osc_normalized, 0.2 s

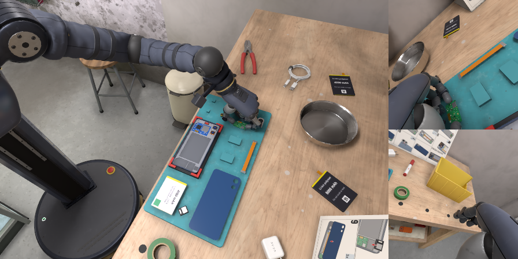R 373 13 280, 0 0 -100, 100 0 0, 96, tips 15 -12 123, 21 106 124, 4 106 125, -13 107 122, -28 104 102. L 456 564 11, 0 0 -100, -92 -40 0, 19, tips 17 -23 106, 17 -70 107, 6 -44 73, -10 -40 65, -21 -39 59. Base. Camera 700 217 616, -45 33 -83, 66 75 -6

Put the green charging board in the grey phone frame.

[0.000, 0.000, 0.000, 0.000, 0.000, 0.000, -1.00, 0.000, 0.000, 0.000, 0.000, 0.000, 0.000, 0.000, 0.000, 0.000, 0.000, 0.000, 0.000, 0.000, 0.000, 0.000, 0.000, 0.000, 0.000, 0.000, 0.000, 0.000, 0.93, 0.006, -0.008, 0.001, 0.007, 0.006, 0.001, 0.000, 0.000, -0.010, 0.000, 0.000, -0.008, 0.006, 0.000, -0.009, 0.000, 0.000, 0.000]
